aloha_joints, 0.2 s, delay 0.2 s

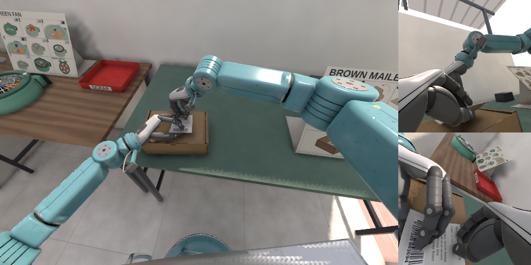R joints 87 17 -85 81 67 -55 19, 573 21 91, -2 -2 -100, 67 74 -3, 13, tips 15 32 124, 21 59 124, 4 61 124. L joints 25 32 -36 102 123 -23 -55, 493 30 103, 15 -87 -46, -65 27 -71, 5, tips 15 -37 124, 21 -57 125, 4 -57 125. Torso joints 248. Base. Camera 165 -7 511, 60 -6 -80, -9 -100 0
[0.440, 0.565, -0.627, 1.775, 2.153, -0.396, -0.958, 0.05, 0.015, -0.037, 0.124, 0.021, -0.057, 0.125, 0.004, -0.057, 0.125, 1.523, 0.295, -1.486, 1.421, 1.164, -0.968, 0.340, 0.14, 0.015, 0.032, 0.124, 0.021, 0.059, 0.124, 0.004, 0.061, 0.124, 0.248, 0.000, 0.000, 0.000]

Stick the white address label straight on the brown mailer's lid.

[0.433, 0.587, -0.631, 1.810, 2.146, -0.378, -0.936, 0.24, 0.016, -0.026, 0.125, 0.021, -0.064, 0.125, 0.004, -0.064, 0.125, 1.511, 0.292, -1.498, 1.412, 1.162, -0.968, 0.335, 0.22, 0.015, 0.031, 0.124, 0.022, 0.069, 0.128, 0.004, 0.064, 0.126, 0.247, 0.000, 0.000, 0.000]
